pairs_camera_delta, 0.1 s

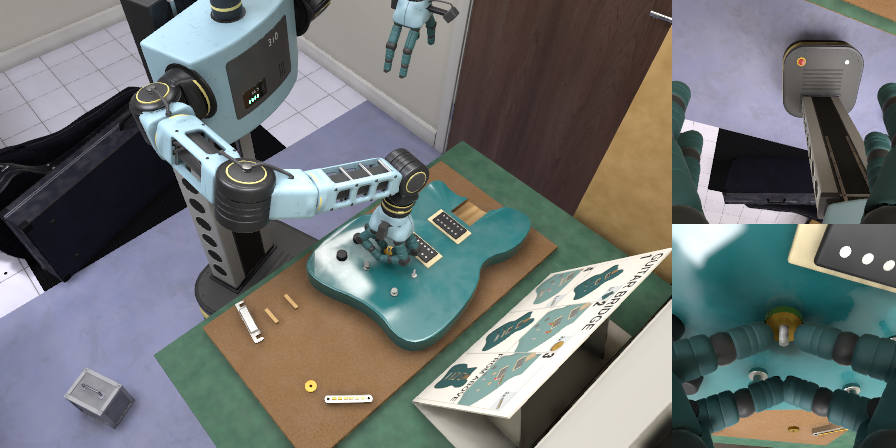R 99 72 1138, -12 75 65, 84 43 -35, 10, tips 19 -13 109, 19 13 108, -19 5 107, -19 -6 107. L 158 -368 1175, 2 61 80, -53 68 -50, 112, tips 19 66 131, 19 -66 131, -19 -66 131, -19 66 131. Base. Camera 1016, -3 -61 -80

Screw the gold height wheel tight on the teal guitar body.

R: position x=-8 y=-8 z=+7 rotation rx=+0.5 ry=+23.2 rz=+30.7 grip=-10 thumb thumb_x=+0 thumb_y=+8 thumb_z=-6 index index_x=+0 index_y=-11 index_z=-7 middle middle_x=+0 middle_y=-8 middle_z=-7 ring ring_x=+0 ring_y=+8 ring_z=-6 | L: position x=+0 y=+0 z=+0 rotation rx=+0.0 ry=+0.0 rz=+0.0 | base forward=+0 left=+0 turn_left=+0.0
